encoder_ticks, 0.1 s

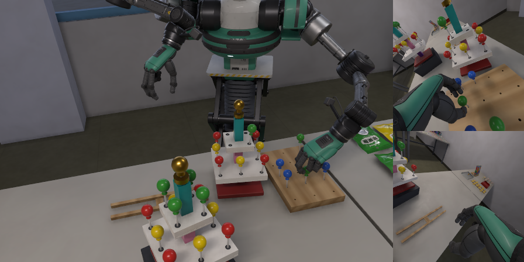R joints 132 44 -118 112 77 -88 111, 507 -188 323, 6 6 -100, 70 -71 0, 45, tips 15 17 125, 23 77 125, 7 77 125, -10 41 66, -22 39 59. L joints 46 47 -38 76 89 -75 -48, 528 264 98, -14 -6 -99, -50 87 2, 29, tips 15 -25 125, 24 -69 125, 6 -69 125, -10 -40 66, -21 -39 59. Torso joints 290. Base. Camera 1322 111 754, -80 -20 -56, -21 98 -6
3546,2545,707,3324,2927,1051,3312,45,15,17,125,23,77,125,7,77,125,-10,41,66,-22,39,59,2570,2584,1620,2910,3063,1198,1507,29,15,-25,125,24,-69,125,6,-69,125,-10,-40,66,-21,-39,59,290,0,0,2048

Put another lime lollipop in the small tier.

3547,2546,707,3324,2927,1051,3312,45,15,17,124,24,76,126,7,77,125,-10,41,65,-21,39,59,2565,2579,1619,2903,3060,1205,1498,19,15,-31,125,24,-64,125,6,-64,125,-10,-40,66,-21,-39,59,290,0,0,2048
